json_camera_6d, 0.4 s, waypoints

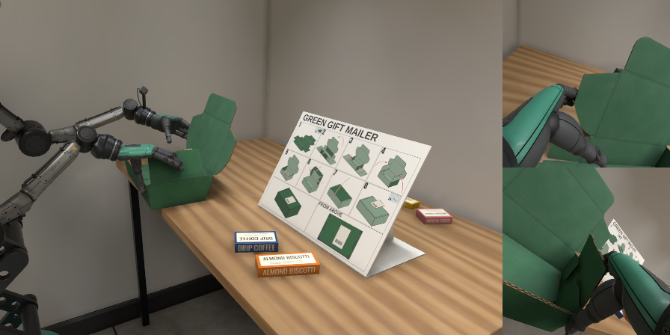R -252 30 1125, 47 82 32, 83 -54 17, 96, tips 15 -13 123, 21 103 125, 4 106 125, -12 107 121, -28 104 102. L -236 -106 1411, 58 69 -44, -74 22 -63, 96, tips 15 12 123, 21 -107 124, 4 -106 126, -13 -107 122, -28 -105 102. Base. Camera 1265, 1 -95 -32
{"right": {"position": [-0.252, 0.030, 1.125], "rotation": [-0.307, -0.186, 0.934, 0.828, -0.536, 0.165], "gripper": 0.096, "thumb": [0.015, -0.013, 0.123], "index": [0.021, 0.103, 0.125], "middle": [0.004, 0.106, 0.125], "ring": [-0.012, 0.107, 0.121], "little": [-0.028, 0.104, 0.102]}, "left": {"position": [-0.236, -0.106, 1.411], "rotation": [0.338, -0.690, -0.640, -0.745, 0.219, -0.630], "gripper": 0.096, "thumb": [0.015, 0.012, 0.123], "index": [0.021, -0.107, 0.124], "middle": [0.004, -0.106, 0.126], "ring": [-0.013, -0.107, 0.122], "little": [-0.028, -0.105, 0.102]}, "base": [0.000, 0.000, 0.000]}

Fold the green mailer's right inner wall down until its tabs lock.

{"right": {"position": [-0.252, 0.030, 1.125], "rotation": [-0.307, -0.185, 0.933, 0.827, -0.538, 0.166], "gripper": 0.096, "thumb": [0.015, -0.012, 0.123], "index": [0.022, 0.110, 0.122], "middle": [0.004, 0.106, 0.125], "ring": [-0.012, 0.107, 0.121], "little": [-0.028, 0.104, 0.102]}, "left": {"position": [-0.270, -0.120, 1.381], "rotation": [0.314, -0.652, -0.690, -0.780, 0.237, -0.579], "gripper": 0.096, "thumb": [0.015, 0.012, 0.123], "index": [0.021, -0.105, 0.125], "middle": [0.004, -0.106, 0.125], "ring": [-0.013, -0.107, 0.122], "little": [-0.028, -0.105, 0.102]}, "base": [0.000, 0.000, 0.000]}
